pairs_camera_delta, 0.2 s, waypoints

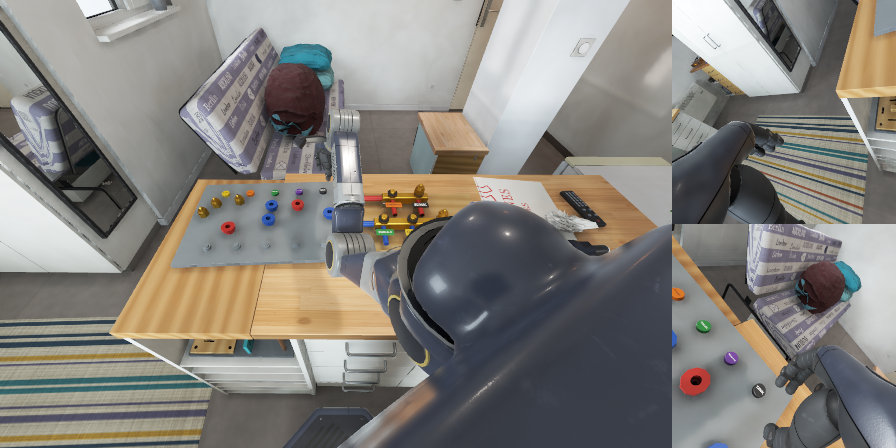R -35 -167 816, 0 67 74, -34 -70 63, 41, tips 15 19 124, 24 75 125, 6 75 125, -10 40 66, -22 39 59. L -508 351 336, 0 67 74, 71 53 -47, 96, tips 15 12 123, 21 -106 124, 4 -106 125, -13 -107 122, -28 -104 102. Base. Head -45 48. Camera 1550, 0 -67 -74

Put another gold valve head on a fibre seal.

R: position x=-44 y=+3 z=+4 rotation rx=+0.5 ry=-6.0 rz=-6.7 grip=+1 thumb thumb_x=+0 thumb_y=+0 thumb_z=+0 index index_x=+0 index_y=+0 index_z=+0 middle middle_x=+0 middle_y=+0 middle_z=+0 ring ring_x=+0 ring_y=+0 ring_z=-1 little little_x=+1 little_y=+0 little_z=+0 | L: position x=+0 y=+0 z=+0 | base forward=+0 left=+0 turn_left=+0.0
